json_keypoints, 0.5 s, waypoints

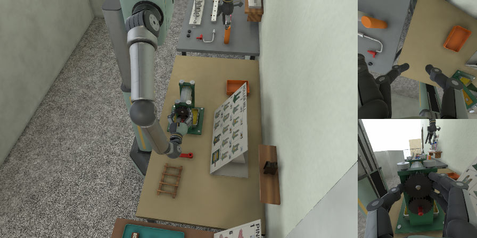R 212 -258 197, 2 100 0, 100 -2 -1, 59, tips 0 -37 144, 23 32 146, 0 40 147, -23 33 146. L 391 365 325, 0 -1 -100, 32 -95 0, 34, tips 0 27 145, 23 -103 129, 0 -25 147, -23 -101 131. Base. Camera 388 -1139 1277, -13 61 -78, 99 16 -5
{"right": {"points": [209.8, -377.6, 197.1, 172.8, -256.8, 197.3, 251.8, -258.4, 196.8], "thumb": [0.0, -36.8, 144.4], "index": [23.0, 32.2, 146.4], "middle": [0.0, 39.9, 147.0], "ring": [-23.0, 32.5, 146.4]}, "left": {"points": [391.4, 365.3, 444.7, 399.6, 338.8, 324.8, 382.2, 390.4, 324.6], "thumb": [0.0, 26.8, 144.5], "index": [23.0, -103.1, 128.6], "middle": [0.0, -25.4, 146.6], "ring": [-23.0, -100.7, 130.9]}, "base": [0.0, 0.0, 0.000]}

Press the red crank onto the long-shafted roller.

{"right": {"points": [209.8, -386.3, 197.4, 166.4, -265.4, 197.5, 258.2, -267.3, 197.0], "thumb": [0.0, -45.1, 144.2], "index": [23.0, 43.2, 146.4], "middle": [0.0, 44.0, 146.9], "ring": [-23.0, 43.5, 146.3]}, "left": {"points": [391.4, 365.3, 444.8, 399.6, 338.7, 324.9, 382.2, 390.3, 324.7], "thumb": [0.0, 27.5, 144.4], "index": [23.0, -103.0, 128.7], "middle": [0.0, -25.1, 146.5], "ring": [-23.0, -103.1, 128.6]}, "base": [-0.2, -0.1, 0.000]}
